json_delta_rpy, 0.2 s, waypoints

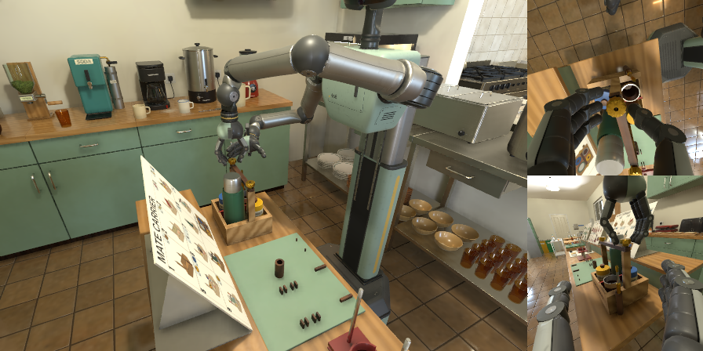R 448 -199 188, 50 87 -3, 87 -50 -1, 126, tips 0 -75 145, 23 74 147, 0 74 147, -23 74 147. L 549 -91 236, 0 0 -100, -94 34 0, 36, tips 0 28 145, 23 -26 146, 0 -26 147, -23 -26 146. Base. Camera 851 810 682, -38 -79 -48, -90 43 0

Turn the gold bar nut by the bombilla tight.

{"right": {"position": {"x": 0.1, "y": 0.3, "z": -0.1}, "rotation": {"roll": -0.3, "pitch": 0.1, "yaw": 0.3}}, "left": {"position": {"x": -1.1, "y": 0.0, "z": -0.8}, "rotation": {"roll": 0.1, "pitch": 0.1, "yaw": 6.0}, "grip": 0.28, "thumb": {"thumb_x": 0.0, "thumb_y": -0.2, "thumb_z": 0.0}, "index": {"index_x": 0.0, "index_y": -0.1, "index_z": -0.3}, "middle": {"middle_x": 0.0, "middle_y": -0.7, "middle_z": -0.1}, "ring": {"ring_x": 0.0, "ring_y": 0.6, "ring_z": -0.2}}, "base": {"forward": 0.5, "left": -0.4, "turn_left": 0.0}}
